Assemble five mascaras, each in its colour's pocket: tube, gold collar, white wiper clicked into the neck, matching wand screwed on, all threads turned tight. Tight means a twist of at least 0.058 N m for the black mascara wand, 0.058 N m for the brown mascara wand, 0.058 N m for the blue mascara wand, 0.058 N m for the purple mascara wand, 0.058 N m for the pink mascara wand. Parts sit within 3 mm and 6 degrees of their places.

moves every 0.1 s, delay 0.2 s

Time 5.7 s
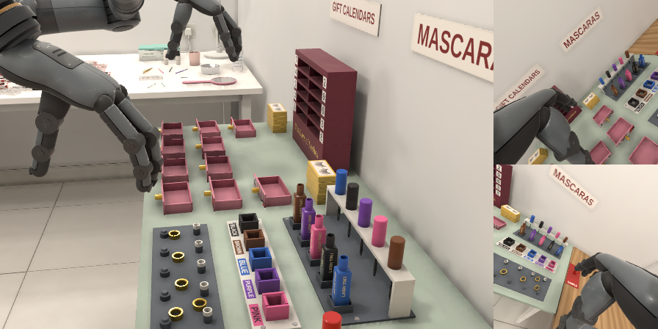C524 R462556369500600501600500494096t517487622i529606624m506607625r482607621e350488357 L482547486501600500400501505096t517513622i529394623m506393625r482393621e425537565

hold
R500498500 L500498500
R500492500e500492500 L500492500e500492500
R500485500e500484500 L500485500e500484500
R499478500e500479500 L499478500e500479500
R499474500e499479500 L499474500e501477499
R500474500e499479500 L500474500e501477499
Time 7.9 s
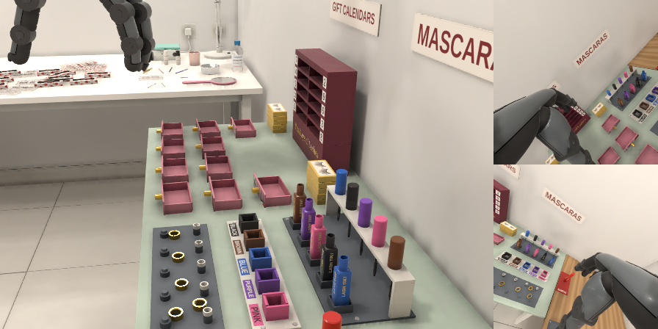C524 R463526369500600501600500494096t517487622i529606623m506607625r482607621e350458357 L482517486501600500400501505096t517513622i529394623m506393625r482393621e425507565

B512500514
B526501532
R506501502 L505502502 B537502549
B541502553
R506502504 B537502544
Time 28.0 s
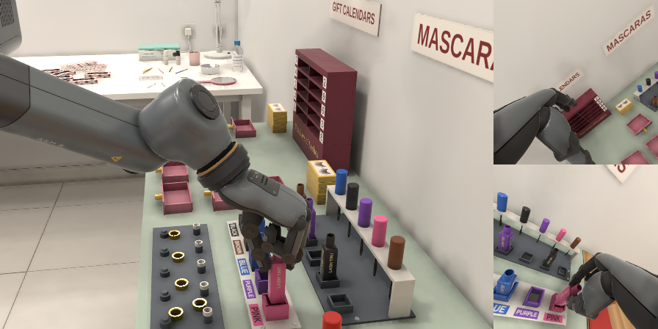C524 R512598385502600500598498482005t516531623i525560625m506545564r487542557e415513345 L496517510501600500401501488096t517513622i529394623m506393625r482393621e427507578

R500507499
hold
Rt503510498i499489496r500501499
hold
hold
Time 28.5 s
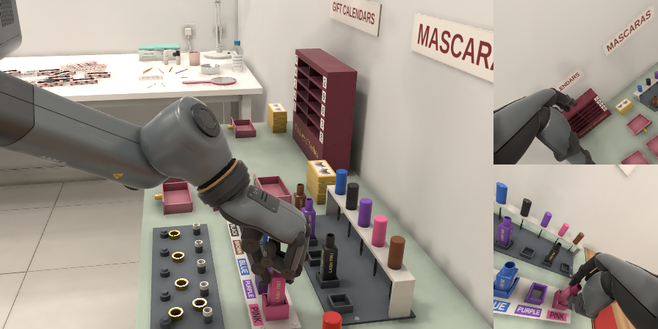C524 R512601384502600501598498483005t516531623i525560625m506545564r487542557e415515345 L496517510501600500401501488096t517513622i529394623m506393625r482393621e427507578

Rt502505499i500495499
Rt500501500i500501500r500499501
Rt500499500i500501500
Rt500498500i500501500
Rt500498500i500502500
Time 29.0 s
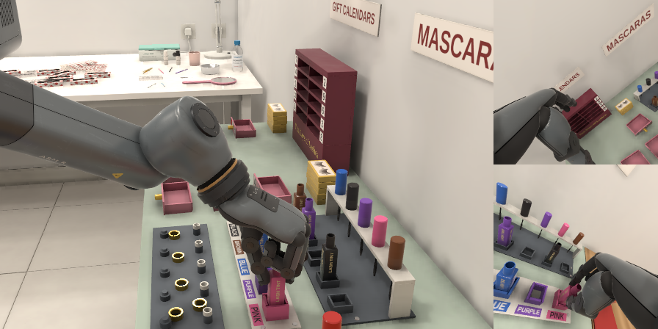C524 R512601384502600501598498483007t516530624i525562625m506545564r487542557e415515345 L496517510501600500401501488096t517513622i529394623m506393625r482393621e427507578

Rt500497500i500503500
Rt501493500i501508500m500499504r500499503
Rt501495500i501506500m500499507r500499505
Rm500499507r500499505
Rm500500506r500499506
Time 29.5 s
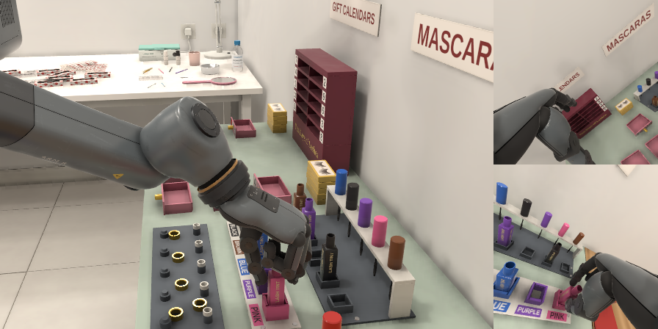C524 R512601384502600501598498483016t517524624i525569625m506544567r487541560e415515345 L496517510501600500401501488096t517513622i529394623m506393625r482393621e427507578

Rm500500504
Rm500500503r500500504
hold
R500499500
R500492501
R500480501
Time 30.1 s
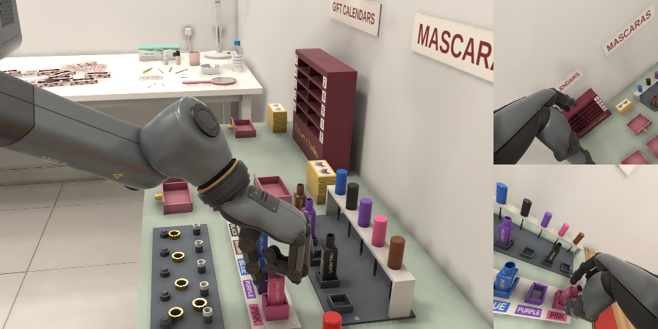C524 R512601384502600501598498483017t517523624i526570625m506543574r487540567e415515345 L496517510501600500401501488096t517513622i529394623m506393625r482393621e427507578

R501468502
R504459503
R507456507500500501500
R512456510
R519465516499499501500
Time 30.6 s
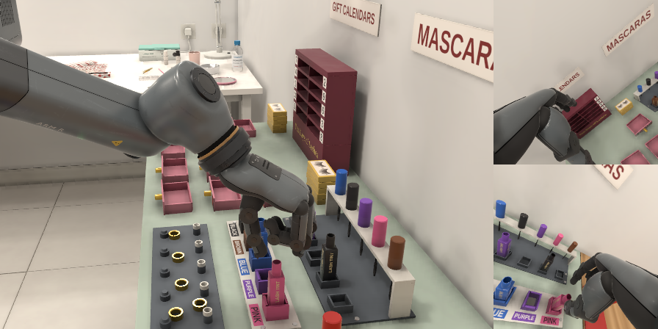C524 R513586385502600501598498483017t517523624i526570625m506543574r487540567e414506344 L496517510501600500401501488096t517513622i529394623m506393625r482393621e427507578

R527478523e525511510
R530497526500500501500
R528517524500500501500
R522531520
R515537513
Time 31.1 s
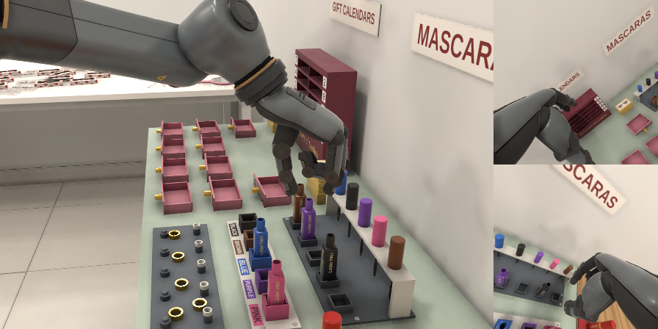C524 R525575396500600500599500484017t517523624i526570625m506543574r487540567e427513350 L496517510501600500401501488096t517513622i529394623m506393625r482393621e427507578

R508535507500500500500
R503529503
R501519501
hold
R500501500
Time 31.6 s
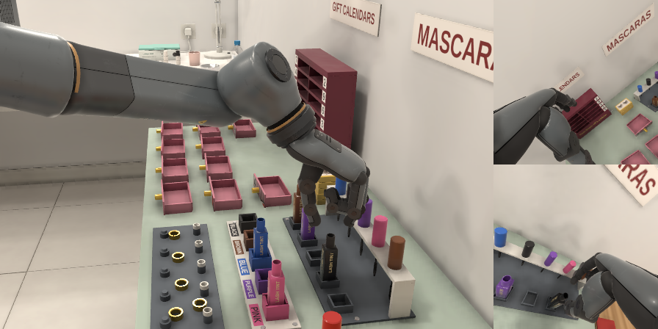C524 R531592402499600500599501484017t517523624i526570625m506543574r487540567e433524356 L496517510501600500401501488096t517513622i529394623m506393625r482393621e427507578

hold
hold
R500510500
R500519500
R500521500e502507504
R500515499
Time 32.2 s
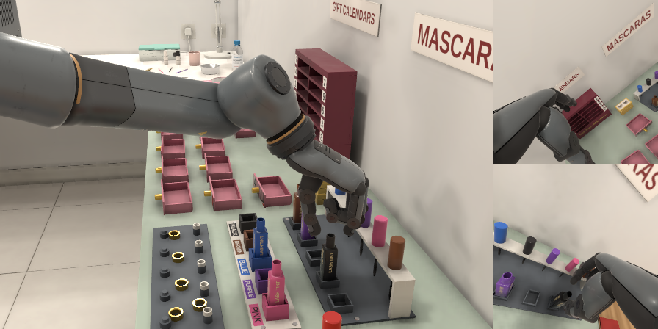C524 R531596402499600500599501484017t517523624i526570625m506543574r487540567e433526357 L496517510501600500401501488096t517513622i529394623m506393625r482393621e427507578

R500508500
hold
hold
hold
hold
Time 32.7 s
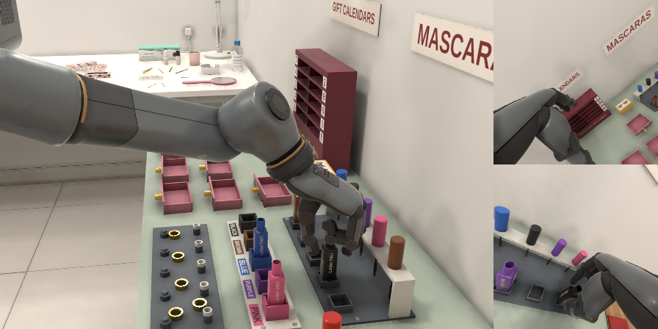C524 R531602402499600500599501484017t517523624i526570625m506543574r487540567e433528357 L496517510501600500401501488096t517513622i529394623m506393625r482393621e427507578

hold
R499500499
R499500498
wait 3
Rt500505500i500494500
hold
Rt500505500i500494500
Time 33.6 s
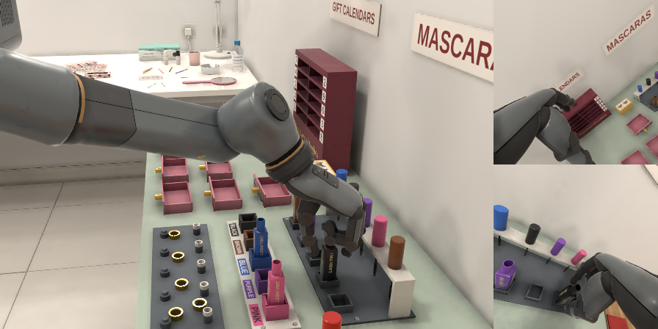C524 R531602401499600500599501484016t517524624i525569625m506543574r487540567e433527357 L496517510501600500401501488096t517513622i529394623m506393625r482393621e427507578

Rt500504500i500493500
Rt500504500i500494500
Rt500504500i500493500
Rt500503499i500496498
Rt501507498i500492497m500500498r500500498
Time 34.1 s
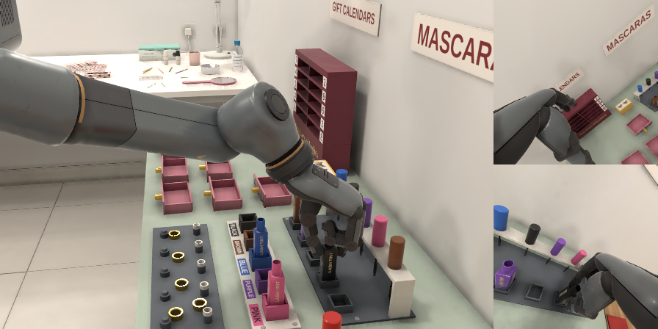C524 R531602401499600500599501484007t517529624i525561626m506543574r487540567e433527357 L496517510501600500401501488096t517513622i529394623m506393625r482393621e427507578

Rt501511496i499489495m500500497r500500497
Ri499490496m500500497
R500498500t502511497i499489496m500500497r500500497
R500494500m500500497r500500497
R500490500m500500497r500500497
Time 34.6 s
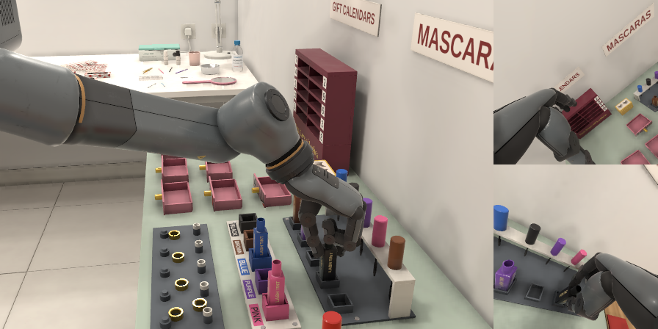C524 R531602401499600500599501484005t516530623i525559625m506543571r487540564e433527357 L496517510501600500401501488096t517513622i529394623m506393625r482393621e427507578

R499488501
R496487505m500500497r500500497
R490489513
R482491523
R476493531m500501498r500501498
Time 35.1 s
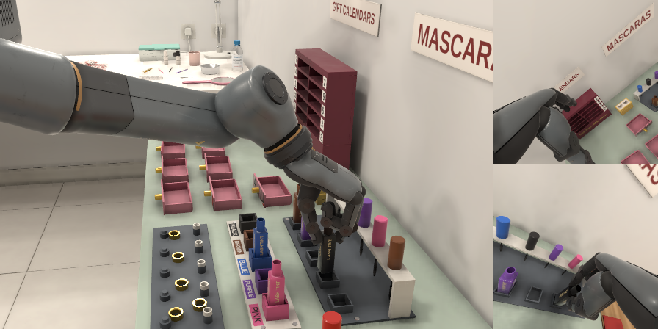C524 R529596404499600500599501484005t516530623i525559625m506544566r487540559e432525356 L496517510501600500401501488096t517513622i529394623m506393625r482393621e427507578

R473494535
R472495536e503503503
R472497536t503511498m500501498r500501499
R473498536
R474499535
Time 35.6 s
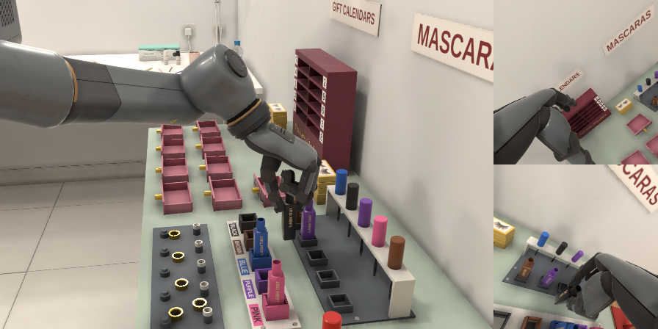C524 R515593422500600500599500484006t516530623i525559625m506545564r487542557e433527357 L496517510501600500401501488096t517513622i529394623m506393625r482393621e427507578

R475500533
R478503528
R484506521
R491506512
R496503504
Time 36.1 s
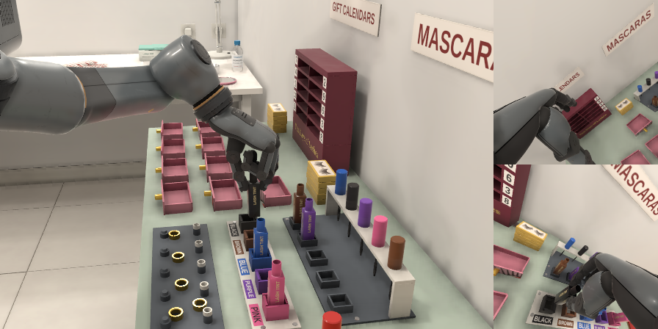C524 R504593439500600500599500484006t516530624i525559625m506545563r487542557e435534362 L496517510501600500401501488096t517513622i529394623m506393625r482393621e427507578

hold
R500500500
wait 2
R502501500500501501500
R502504500499501502500e504499503
R501508501e503500503
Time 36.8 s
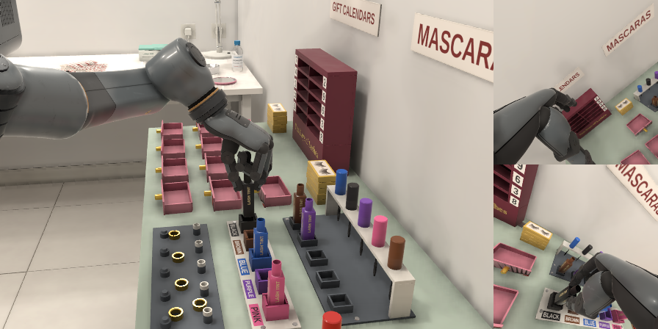C524 R503594440499600500599501484006t516530624i525559625m506545563r487542557e436535363 L496517510501600500401501488096t517513622i529394623m506393625r482393621e427507578

R500510500
R500512500
R500511500
R500508500
R500505500
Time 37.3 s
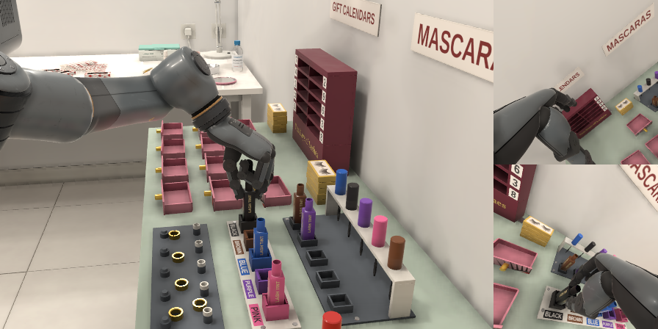C524 R503599440498600499599502483006t516530624i525559625m506545563r487542557e436537364 L496517510501600500401501488096t517513622i529394623m506393625r482393621e427507578

hold
hold
Rt502508498i499492497r500501500
Rt501503499i500497499r500501500
R500500500t500499500i500501500r500499500
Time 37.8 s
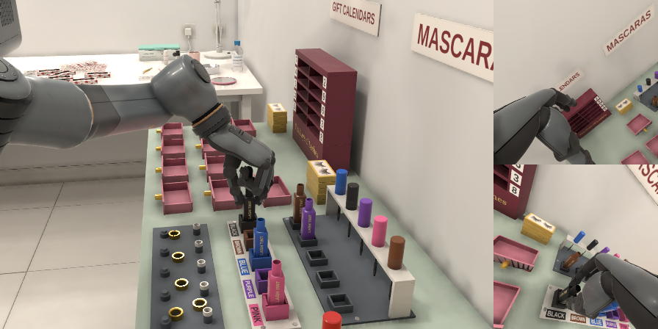C524 R503601440498600499599502483006t516530624i525560625m506545563r486543557e436537364 L496517510501600500401501488096t517513622i529394623m506393625r482393621e427507578

Rt500499500i500501500r500499500
Rt500498500i500502500
Rt500498500i500502500
Rt501494500i501507500m500499502r500500502
Ri501508500m500499506r500499505
Rm500498507r500498506
Rt500499500m500499507r500499506
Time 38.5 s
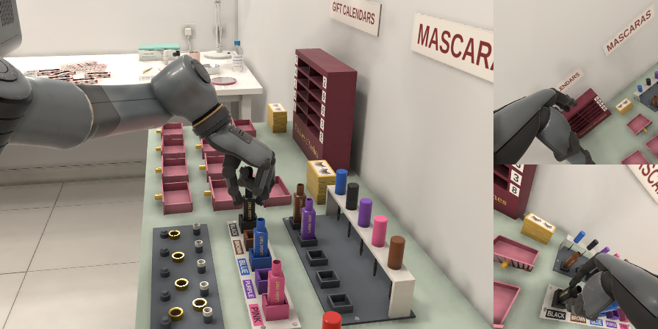C524 R503601440498600499599502483014t516525624i525565625m506545564r487542558e436537364 L496517510501600500401501488096t517513622i529394623m506393625r482393621e427507578

Rm500500506r500500505
hold
Rr500500502
R500499500m500500501
R500497500m500500501
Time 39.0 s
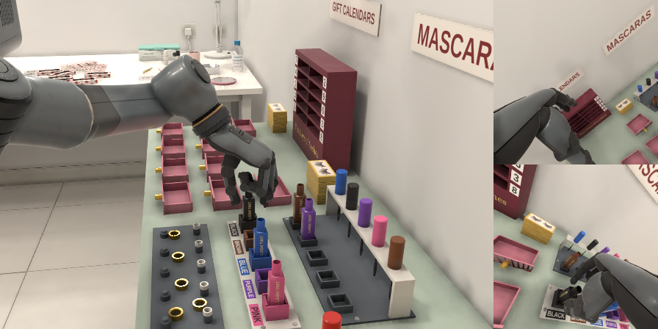C524 R503601440498600499599502483018t517522624i526570625m506544574r487541566e436537364 L496517510501600500401501488096t517513622i529394623m506393625r482393621e427507578

R500486500
R501474500
R503462500500500499500
R505455501e507480496
R508453501e510478498
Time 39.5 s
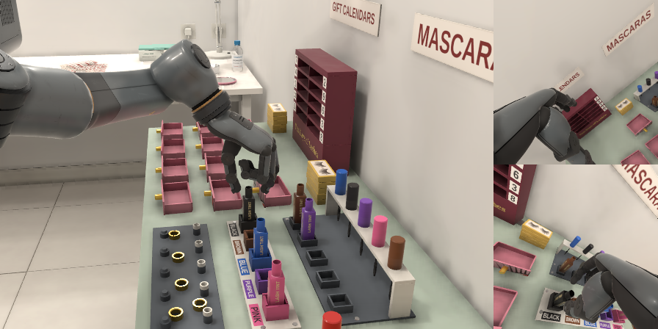C524 R504591440498600499599501483018t517522624i526570625m506544575r487540566e437534363 L496517510501600500401501488096t517513622i529394623m506393625r482393621e427507578

R512453503e511481502
R519456504e513484506
R525463505
R531485505
R533508505
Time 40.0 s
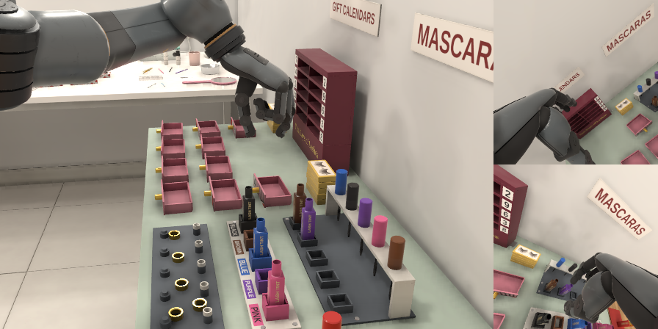C524 R512567441498600499599501483018t517523624i526570625m506544575r487540566e443524365 L496517510501600500401501488096t517513622i529394623m506393625r482393621e427507578

R526530505500499499500
R517542503
R509547501e499517508
R504544500e498515506
R501536500
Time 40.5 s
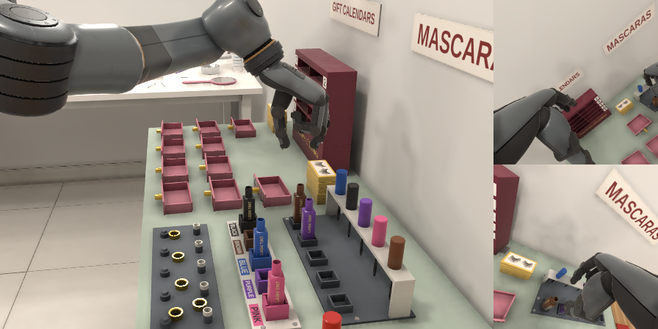C524 R524581444498600499599501484018t517523624i526570625m506544575r487540566e447530372 L496517510501600500401501488096t517513622i529394623m506393625r482393621e427507578

R500526500
R500514500
hold
R500500500
hold
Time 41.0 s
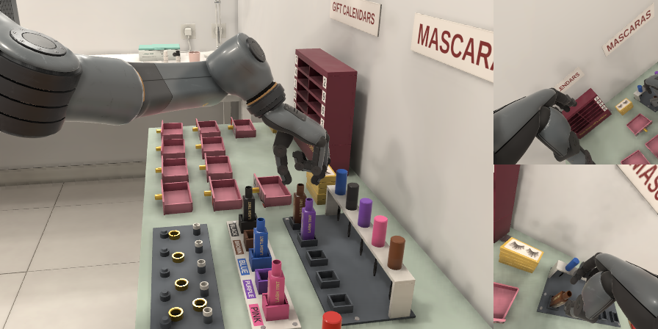C524 R525593444499600499599501484018t517523624i526570625m506544575r487540566e446535374 L496517510501600500401501488096t517513622i529394623m506393625r482393621e427507578

R500501500
R500509500
R500518500
R500520500
R499516500
R499508500
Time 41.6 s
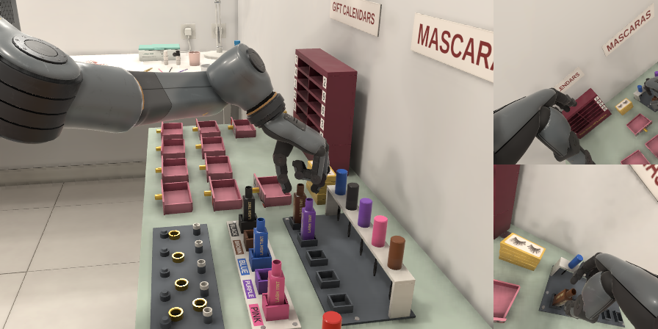C524 R525599444499600499599501484018t517523624i526570625m506544575r487540566e445538375 L496517510501600500401501488096t517513622i529394623m506393625r482393621e427507578

hold
R500500500
hold
Rt500503500i500497500
Rt500505500i499494500
Rt500505500
Rt500505500i499494500
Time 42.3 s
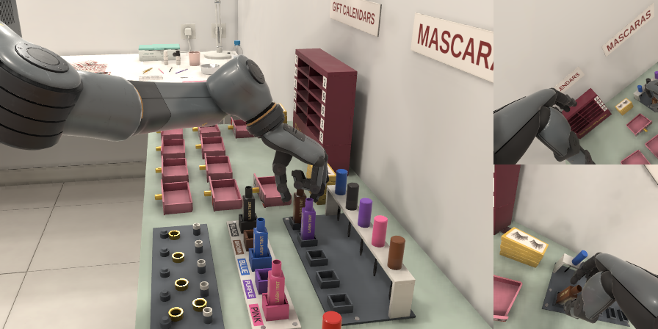C524 R525601444499600499599501484016t517524624i525569625m506544575r487540566e445539375 L496517510501600500401501488096t517513622i529394623m506393625r482393621e427507578

Rt500504500i499494500
Rt500504500i499494500
Rt500500499i500498500
Rt501504499i500495498m500500499
Rt501508498i499492497m500500497r500500498
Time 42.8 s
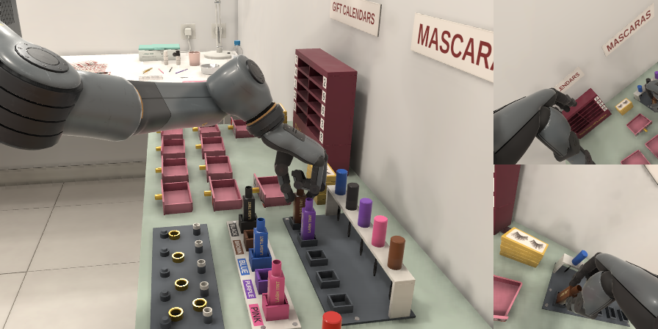C524 R525601444499600499599501484007t517529624i525561626m506544575r487540566e445539375 L496517510501600500401501488096t517513622i529394623m506393625r482393621e427507578

Rt501511497i499490496r500500497
R500499500m500500497
R500496500t502511497i499490496m500500497r500500497
R500493500i499490497m500500497r500500497
R500489500m500500497
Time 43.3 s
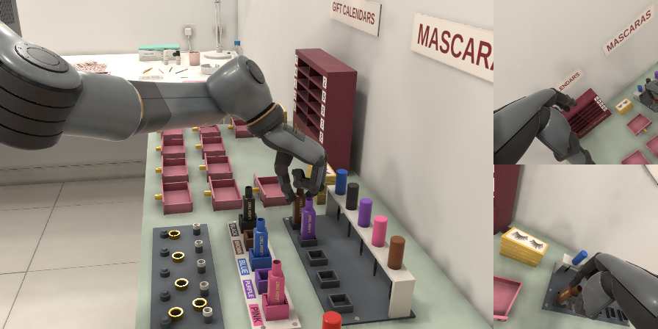C524 R525601444499600499599501484005t516530623i525560625m506544571r487540563e445538375 L496517510501600500401501488096t517513622i529394623m506393625r482393621e427507578

R499487499m500500497r500500497
R493485494e498490490
R486486488m500500497r500501497
R477489480
R470494475
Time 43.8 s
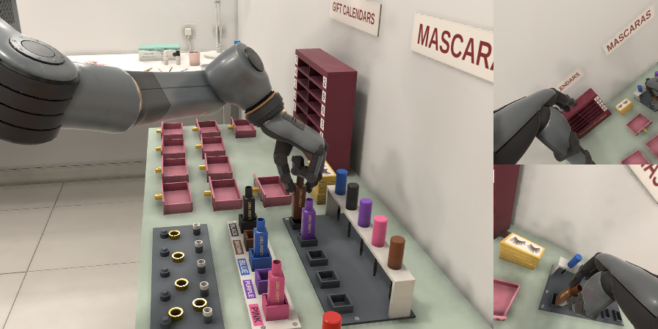C524 R523595442499600499599500484005t516531623i525560625m506544567r487540559e444535371 L496517510501600500401501488096t517513622i529394623m506393625r482393621e427507578

R468498473m500501498r500501499
R472501475
R477503480
R484504486e487490486
R492503493
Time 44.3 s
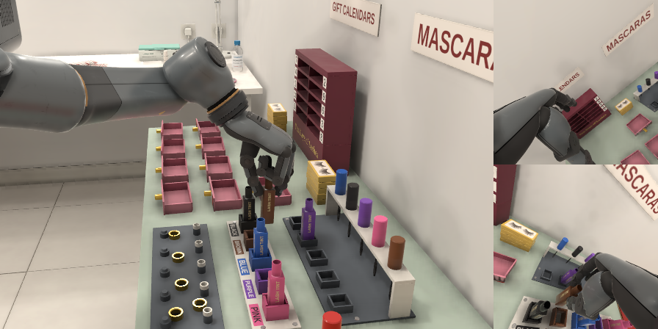C524 R508593429500600499599500484005t516531623i525560625m506545564r487542557e431530357 L496517510501600500401501488096t517513622i529394623m506393625r482393621e427507578

hold
hold
hold
R500501501500503498500
R500503502500507496500
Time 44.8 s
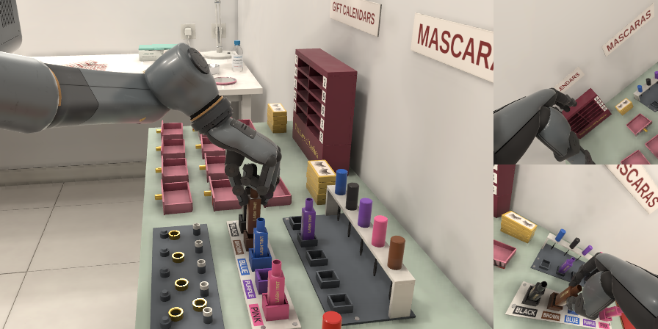C524 R505594426499600499599501484005t516531623i525560625m506545563r487542557e430528355 L496517510501600500401501488096t517513622i529394623m506393625r482393621e427507578

R500507501
R501510500
R500512499
R500512500
R500510500t503510498i499489496r500501499
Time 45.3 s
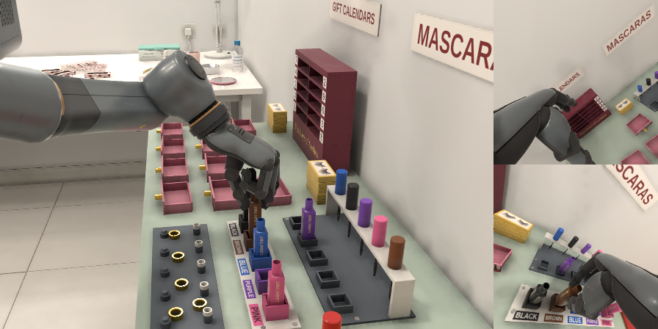C524 R505597427503600499597497478005t516531623i525560625m506545563r487542557e430532357 L496517510501600500401501488096t517513622i529394623m506393625r482393621e427507578

R500507500
hold
R500501500
hold
hold
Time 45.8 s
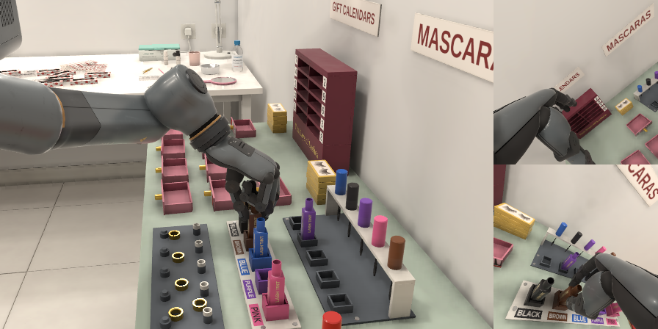C524 R505601427503600499597497478005t516530623i525560625m506545563r486543556e430534357 L496517510501600500401501488096t517513622i529394623m506393625r482393621e427507578

Rt503508498i499492497
R500500500t501503499i500497499
Rt500499500i500501500
Rt500499500i500501500
Rt500498500i500502500
Rt500498500i500502500
Rt501494500i501507500m500500502r500499502
Rt501494500i501508500m500499505r500499505
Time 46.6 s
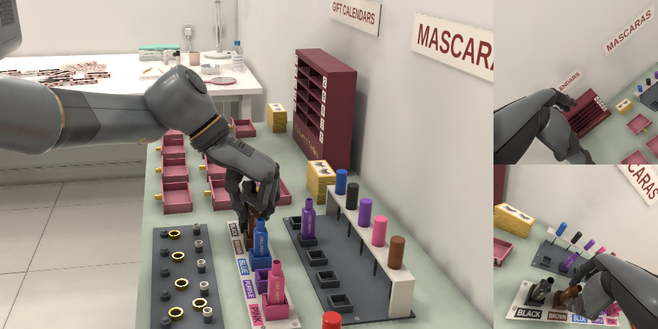C524 R505601427503600499597497478009t516528623i525562625m506545563r486543556e429534357 L496517510501600500401501488096t517513622i529394623m506393625r482393621e427507578

Rt501496500m500498507r500499505
Rm500499507r500499505
Rm500500506r500499505
R500499500r500499505
R500497500
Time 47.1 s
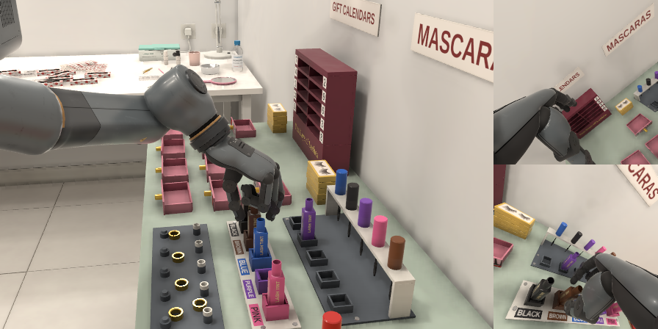C524 R505601427503600499597497478018t517522623i526570625m506543572r487541563e430534357 L496517510501600500401501488096t517513622i529394623m506393625r482393621e427507578

R500486500m500500501
R501474500m500500501
R503462501500499501500e504480495
R505454501e507475496
R509452502500499501500
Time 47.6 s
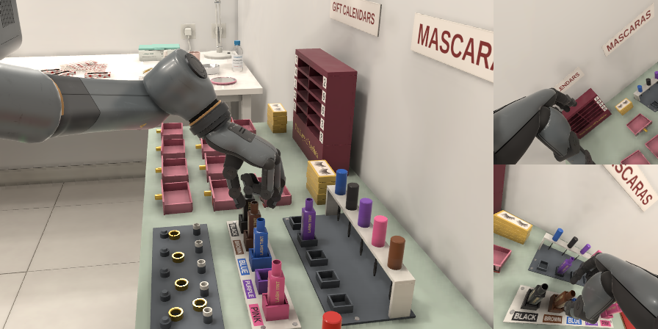C524 R506591427502600499598498478018t517522623i526570625m506544575r487541566e430529356 L496517510501600500401501488096t517513622i529394623m506393625r482393621e427507578

R513454502500499501500
R519456503500498501500
R525463504
R531485504
R534509505500499500500
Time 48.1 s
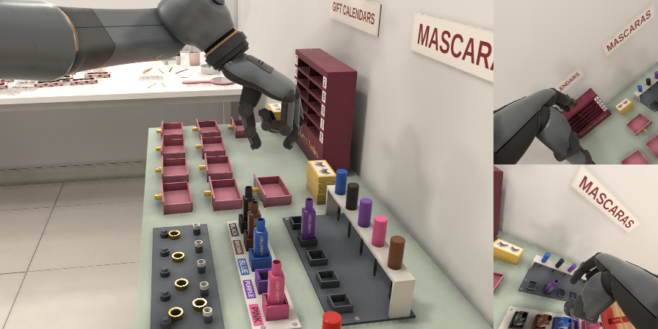C524 R514567428501600499598499481018t517522623i526570625m506544575r487541566e436520357 L496517510501600500401501488096t517513622i529394623m506393625r482393621e427507578

R528530504
R518542502500499500500e506516511
R509546501500498500500
R504543500
R501536500500499500500
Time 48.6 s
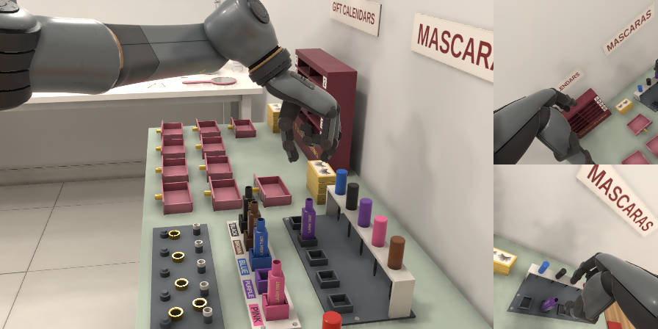C524 R527582430499600499599500483018t517522623i526570625m506544575r487541566e442527364 L496517510501600500401501488096t517513622i529394623m506393625r482393621e427507578

R500527500
R500514500501499500500
hold
R500500499500500500500
hold
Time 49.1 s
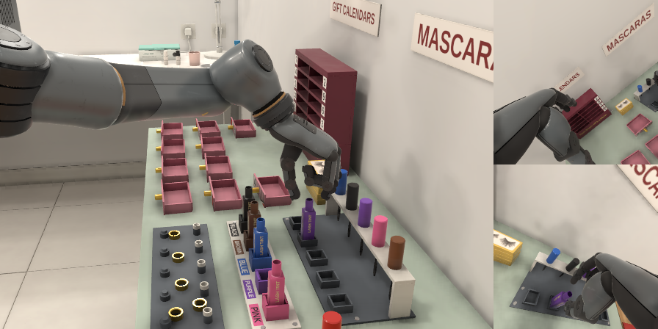C524 R527593430499600500599501485018t517522623i526570625m506544575r487541566e441532366 L496517510501600500401501488096t517513622i529394623m506393625r482393621e427507578

R500501501
R499509501
R499517500
R499519500
R500516500
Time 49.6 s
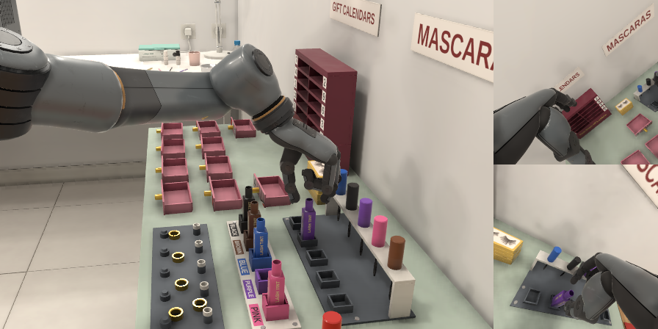C524 R527597430499600500599501485018t517522623i526570625m506544575r487541566e441534367 L496517510501600500401501488096t517513622i529394623m506393625r482393621e427507578

R500509500
hold
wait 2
Rt500504500i499495500
hold
Rt500504500i499494500
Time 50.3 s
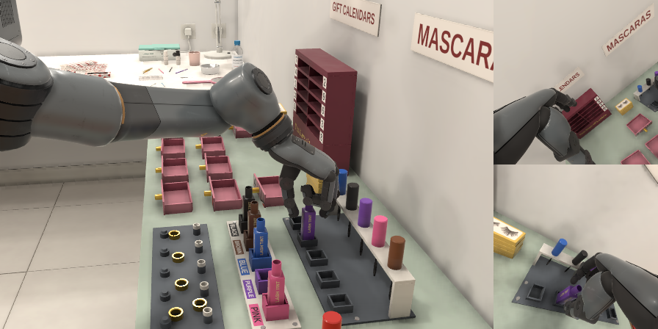C524 R527602430499600500599501484018t517522623i526570625m506544575r487541566e440536368 L496517510501600500401501488096t517513622i529394623m506393625r482393621e427507578

Rt500504500i499494500
Ri499494500
Rt500503500i499494500
Rt500504500i499494499
Rt501502500i500496499
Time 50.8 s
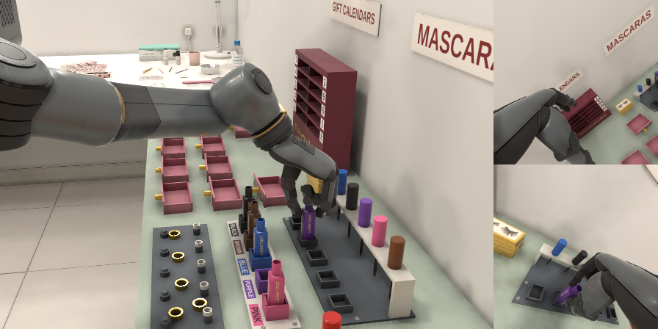C524 R527602430499600500599501484008t517528623i525561625m506544575r487541566e440536368 L496517510501600500401501488096t517513622i529394623m506393625r482393621e427507578

Rt501506498i500493497m500500498r500500498
Rt501510497i499490496m500500497r500500497
R500498500m500500497e502496500
R500495500t501511498i499490497m500500497r500500497
R500491500m500500497r500500497
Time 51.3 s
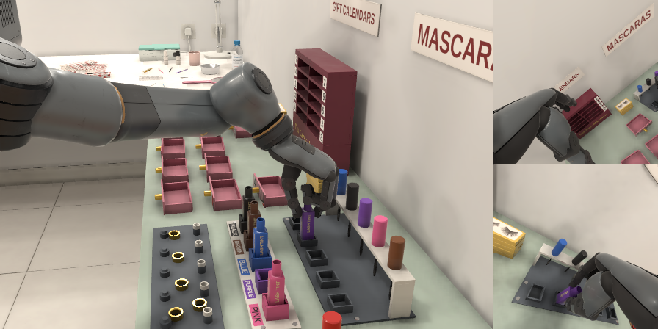C524 R527602430499600500599501484006t516529623i525559625m506544573r487541564e440535368 L496517510501600500401501488096t517513622i529394623m506393625r482393621e427507578

R499488500t502510498m500500497
R497486496t503510497m500500497r500500497
R493486488
R488489478m500500497r500501497
R482492469
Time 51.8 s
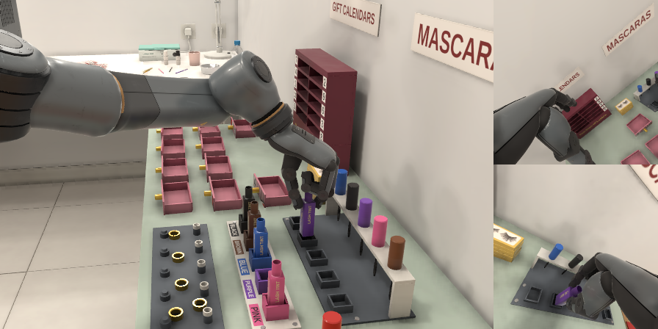C524 R526596429499600500599501485005t516530623i525559625m506544568r487541560e439532364 L496517510501600500401501488096t517513622i529394623m506393625r482393621e427507578

R479495464i499489496m500500497r500501498
R479498462e474478474
R480499464
R480501465m500501499r500501499
R483503471
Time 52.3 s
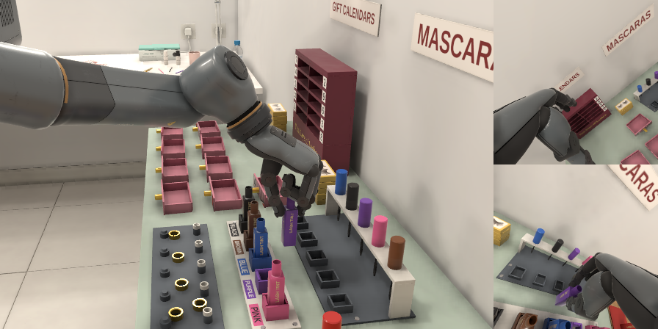C524 R516593411500600500599500484005t516529623i525559625m506544564r487542557e426522351 L496517510501600500401501488096t517513622i529394623m506393625r482393621e427507578

R488504478
R493504486
R497502495
hold
hold
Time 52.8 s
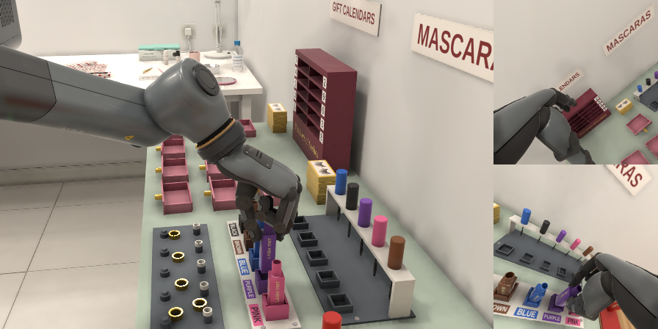C524 R509594398499600500599501484006t516529623i525559625m506545564r486543556e418516346 L496517510501600500401501488096t517513622i529394623m506393625r482393621e427507578

hold
R501500500500501499500
R502502500501503498500
R502506500
R501510500
